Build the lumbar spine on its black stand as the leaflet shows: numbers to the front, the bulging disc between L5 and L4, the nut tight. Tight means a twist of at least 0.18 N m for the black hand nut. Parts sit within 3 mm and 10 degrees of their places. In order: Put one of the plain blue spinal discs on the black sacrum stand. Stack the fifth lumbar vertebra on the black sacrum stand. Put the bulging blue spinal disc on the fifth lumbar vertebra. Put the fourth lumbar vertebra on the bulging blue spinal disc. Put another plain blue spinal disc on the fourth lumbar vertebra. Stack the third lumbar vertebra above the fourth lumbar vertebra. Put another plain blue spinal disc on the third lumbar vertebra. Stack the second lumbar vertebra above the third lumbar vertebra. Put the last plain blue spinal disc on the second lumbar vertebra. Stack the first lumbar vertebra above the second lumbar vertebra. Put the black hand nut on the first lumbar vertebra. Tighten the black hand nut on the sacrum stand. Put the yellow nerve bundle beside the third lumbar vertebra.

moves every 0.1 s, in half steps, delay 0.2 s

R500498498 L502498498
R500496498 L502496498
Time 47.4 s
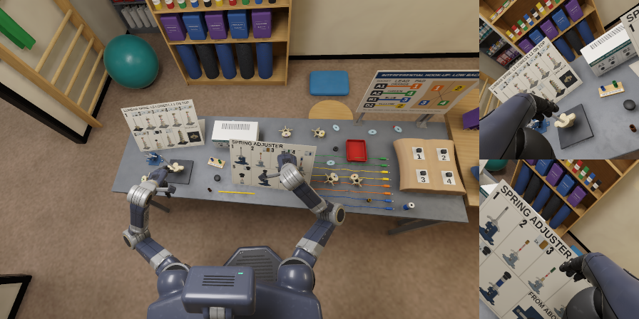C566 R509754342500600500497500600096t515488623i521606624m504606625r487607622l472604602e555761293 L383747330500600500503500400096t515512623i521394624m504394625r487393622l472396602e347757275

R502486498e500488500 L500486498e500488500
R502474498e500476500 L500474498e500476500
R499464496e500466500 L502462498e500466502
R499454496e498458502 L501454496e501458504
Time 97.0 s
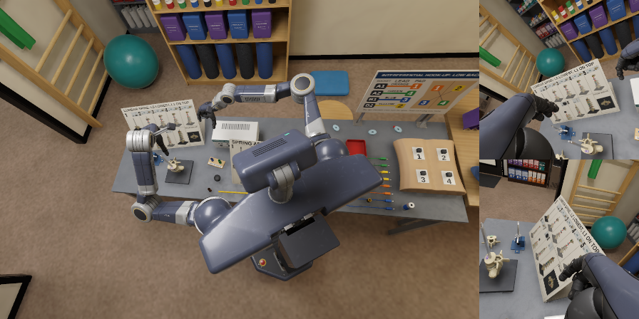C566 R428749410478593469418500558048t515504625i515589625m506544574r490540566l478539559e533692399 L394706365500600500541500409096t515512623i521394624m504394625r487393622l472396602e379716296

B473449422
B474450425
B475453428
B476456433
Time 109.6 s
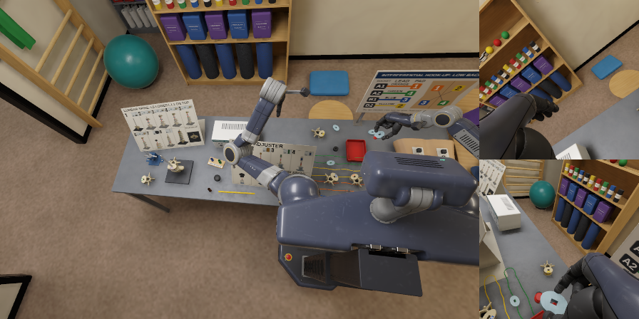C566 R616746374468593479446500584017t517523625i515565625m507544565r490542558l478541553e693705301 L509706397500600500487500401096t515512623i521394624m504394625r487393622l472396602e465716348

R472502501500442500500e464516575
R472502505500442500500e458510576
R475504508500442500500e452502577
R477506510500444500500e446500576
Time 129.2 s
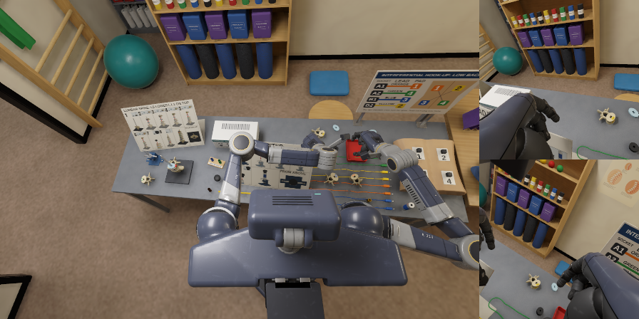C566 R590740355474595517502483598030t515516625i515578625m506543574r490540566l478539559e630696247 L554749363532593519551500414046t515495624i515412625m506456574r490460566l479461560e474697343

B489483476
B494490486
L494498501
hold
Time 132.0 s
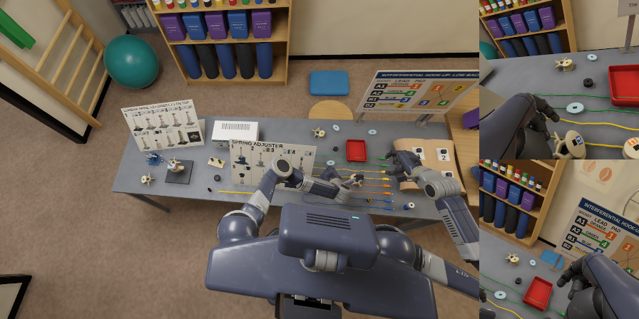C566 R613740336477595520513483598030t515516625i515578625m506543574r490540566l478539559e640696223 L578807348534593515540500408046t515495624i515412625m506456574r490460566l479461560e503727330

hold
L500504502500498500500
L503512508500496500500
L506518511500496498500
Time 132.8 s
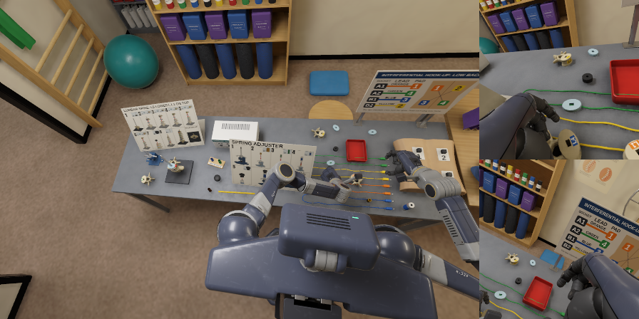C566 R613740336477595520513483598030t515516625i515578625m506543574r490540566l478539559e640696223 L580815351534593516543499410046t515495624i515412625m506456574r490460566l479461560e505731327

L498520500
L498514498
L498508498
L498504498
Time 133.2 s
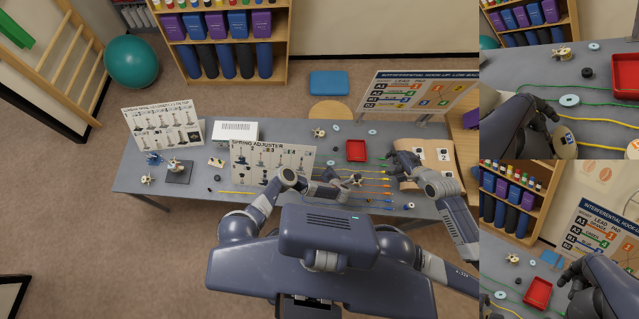C566 R613740336477595520513483598030t515516625i515578625m506543574r490540566l478539559e640696223 L580820352534593516545499410046t515495624i515412625m506456574r490460566l479461560e507735323

hold
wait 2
Lt500494500i500507500
hold
Lt500494500i500506500
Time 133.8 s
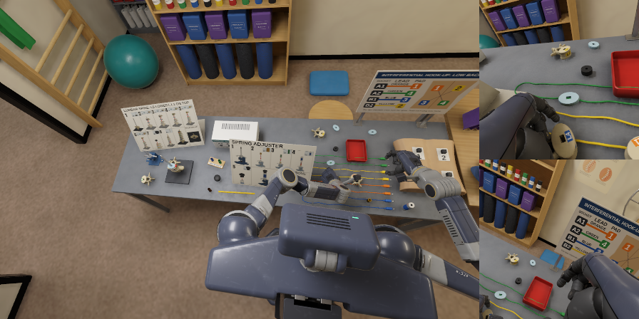C566 R613740336477595520513483598030t515516625i515578625m506543574r490540566l478539559e640696223 L580821352534593516544499410046t515495624i515412625m506456574r490460566l479461560e508736323

Lt500495500i500506500
hold
Lt500497500i500505500
Lt500497500i500505500
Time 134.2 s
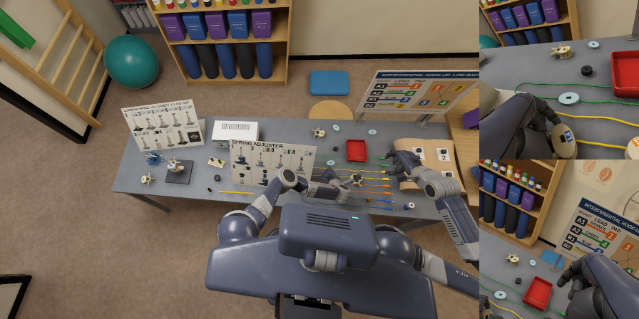C566 R613740336477595520513483598030t515516625i515578625m506543574r490540566l478539559e640696223 L580821352534593516544499410035t515488624i515420625m506456574r490460566l479461560e508736323

Lt500496500i500499500
Lt500495500i500504500m500500499l500499499
Lt501489499i501511499m500500497r500500497l501499498
Lt501484498i502518497l501500497
Lm500500497r500500497l501500497
Lt501481497i502518496m500500497r500500497
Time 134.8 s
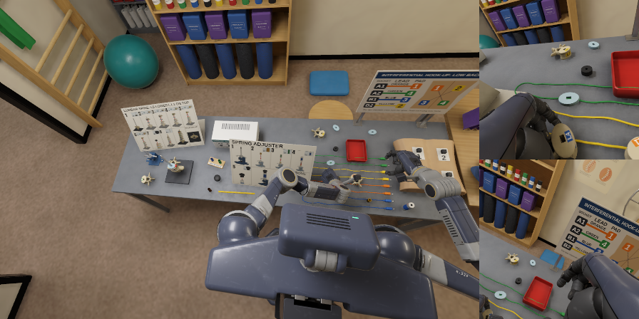C566 R613740336477595520513483598030t515516625i515578625m506543574r490540566l478539559e640696223 L580821352534593516544499410029t515484624i515424625m506456573r490460565l479461559e508736323

Lm500500497r500500497l500500498
Lm500500497r500500497l500500498
Lm500500497r500500497l500500498
hold
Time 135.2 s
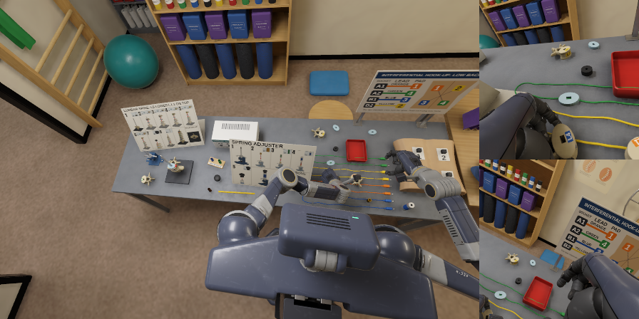C566 R613740336477595520513483598030t515516625i515578625m506543574r490540566l478539559e640696223 L580821352534593516544499410028t515484625i516425625m506456569r490460561l479461556e508736323

L498492498m500500497r500499498l500499498
L498484498e503486506
L498468498
L495452497m500499498r499499499l500499499
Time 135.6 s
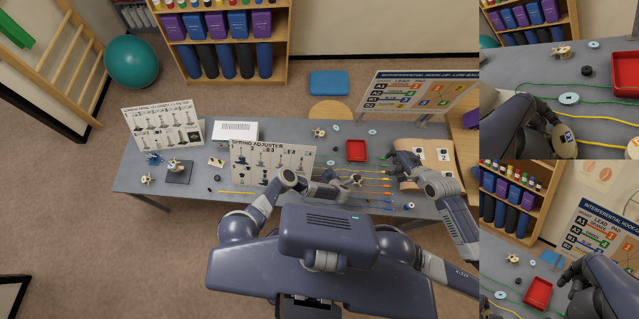C566 R613740336477595520513483598030t515516625i515578625m506543574r490540566l478539559e640697223 L580821352534593516544499410028t515484625i516425625m506456566r490460558l479460553e507735323

L493430497
L491408497e481452534
L489388496r500499499l500499499e480438536
L487374494e479436532
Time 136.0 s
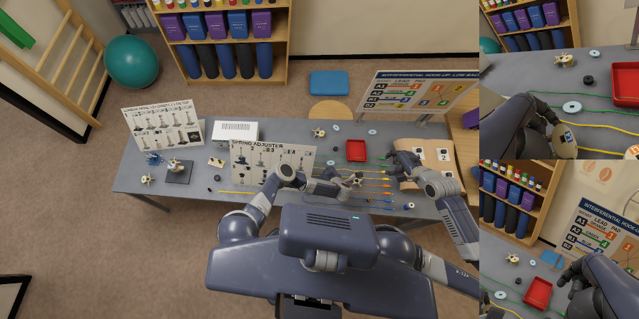C566 R613740336477595520513483598030t515516625i515578625m506543574r490540566l478539559e640696223 L580810352534593516544499410029t515484625i516425625m506455563r490459557l478459552e505730328

L487366492e476432528
L485366492e476428524
L472370492500506500500e462432525
L454374493500514500500e442430528
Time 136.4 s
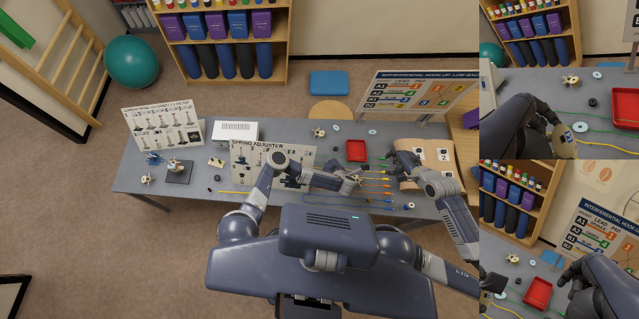C566 R613740336477595520513483598030t515516625i515578625m506543574r490540566l478539559e640696223 L577784351534593516544499410029t515484625i516425625m506455563r490458556l478458551e500715335

L429394498500524500500e409436527
L403422502500534500500e367452526
L387450505500542500500e344466512
L385476505500544500500t502481496r500499499e331476494
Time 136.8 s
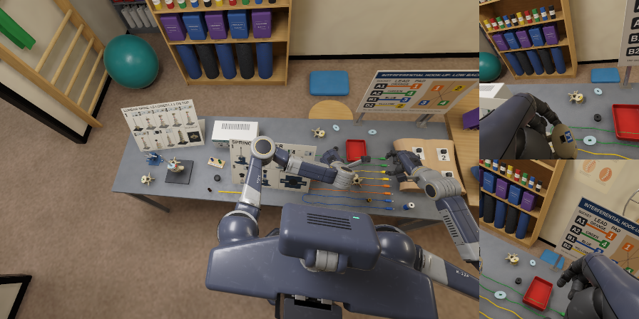C566 R613741336477595520513483598030t515516625i515578625m506543574r490540566l478539559e640697223 L568757350536592513535500406029t515484625i516425625m506455563r490458556l478458551e485700341

L385494503500544500500e325492472
L387496503500546500500e323496446
L387500503498546500500e329494421
L387500503498544500500e344490400
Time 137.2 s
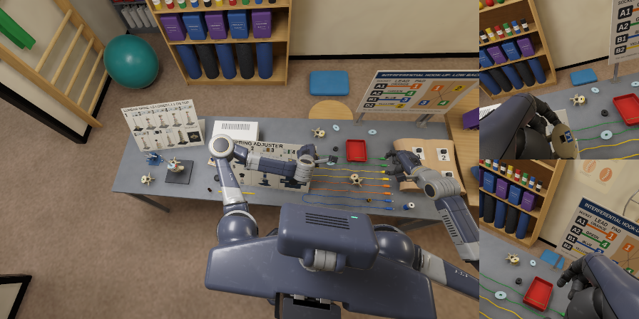C566 R612740336477595520513483598030t515516625i515578625m506543574r490540566l478539559e640696223 L543750351538592501503500400029t515484624i516425625m506455563r490457556l478458551e448695340

L393498504500542500500e375478393
L403500504500538500500e408472400
L412498505500536500500e430490410
L416498506502534500500
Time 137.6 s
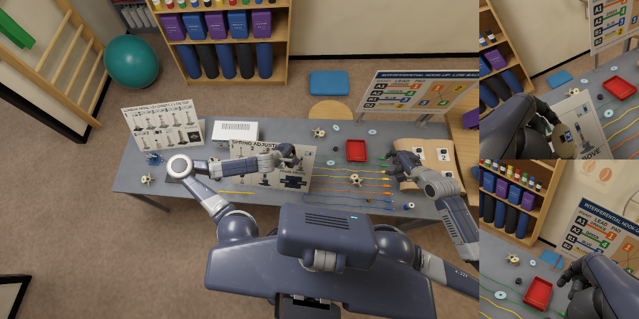C566 R612740336477595520513483598030t515516625i515578625m506543574r490540566l478539559e640697223 L519751351536593488469499405029t515484624i516425625m506455563r490457555l478458551e415692320

L418500506502534500500e454554431
L415500504500536500500e462584439
L405500502500540500500e475584445
L395500501500544502500e487564460
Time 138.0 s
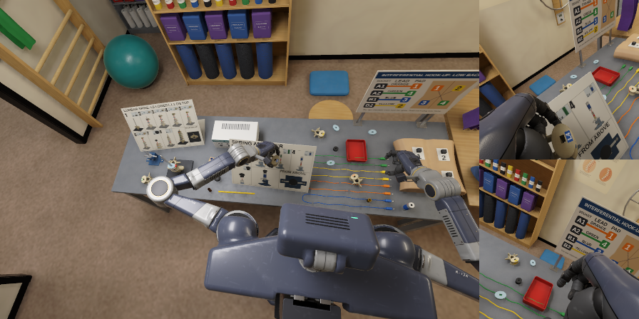C566 R613740336477595520513483598030t515516625i515578625m506543574r490540566l478539559e640697223 L499751353532593480446500416029t515484624i516425625m506455563r490457555l478458551e401695302

L391500502500546502500e493544473
L391500502500548500500t502482497i501518496e501524494
L391500500500548500500e503512504
L393500502500548502500e507504519
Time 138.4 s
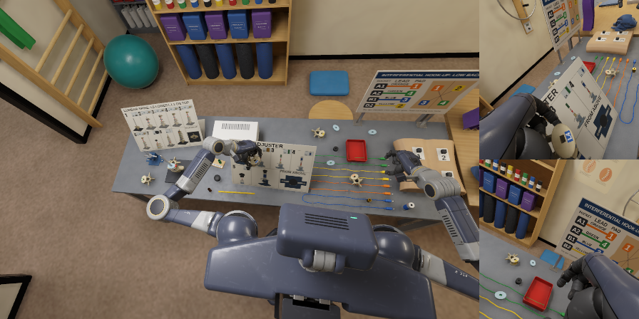C566 R612740336477595520513483598030t515516625i515578625m506543574r490540566l478539559e640696223 L477751354524593471423501436029t515484624i516425625m506455563r490457555l478458551e397710291

L393502502498546502500e509488531
L391500502498546502500e510474537
L391500502501548504500e513472542
L395500501501546504500e518478546
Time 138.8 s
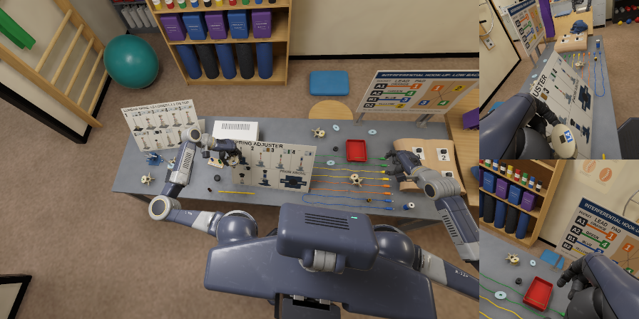C566 R612740336477595520513483598030t515516625i515578625m506543574r490540566l478539559e640696223 L452751354514593465406502466029t516484624i514425625m506455563r490457555l478458551e398711293

L405500500499540504500e520482545
L421498499499536504500e519474541
L443498499499528504500e516456536
Re500500502 L462496500499518504500e515448530
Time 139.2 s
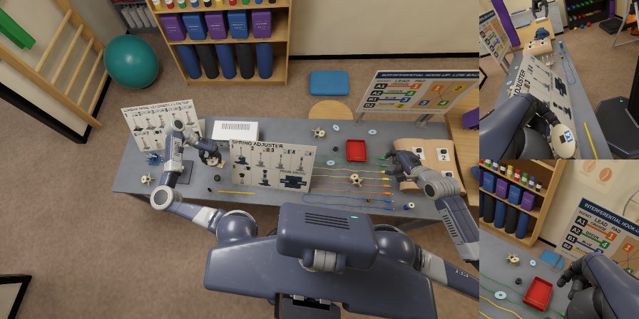C566 R612740336477595520513483598030t515516625i515578625m506543574r490540566l478539559e640696223 L429751355503593463400502498029t516484624i514425625m506455563r490457555l478458551e401707301

L482496499e511464516
hold
hold
L500498498t500482497
